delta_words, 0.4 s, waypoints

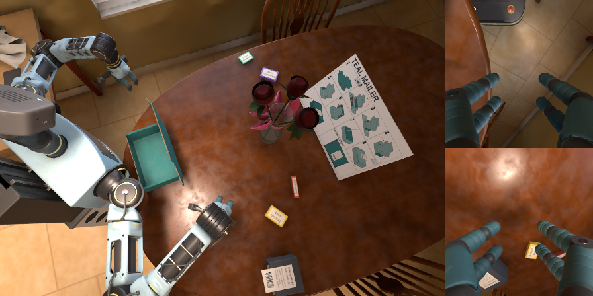R 5 859 7, 8 99 7, 36 -9 93, 46, tips 18 -31 131, 19 31 131, -19 31 131, -19 -31 131. L -392 951 555, 0 100 0, -77 0 63, 50, tips 19 33 131, 19 -33 131, -19 -33 131, -19 33 131. Base. Camera 1825, 1 96 27, 100 -1 0

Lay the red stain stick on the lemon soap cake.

R right 149 down 39 away 51 tipaway 2 cw 31 tipright 1 open 1t500500500i500500500m500500500r500500500 L right 1 away 1 tipaway 0 open 1i500500500m500500500r500500500
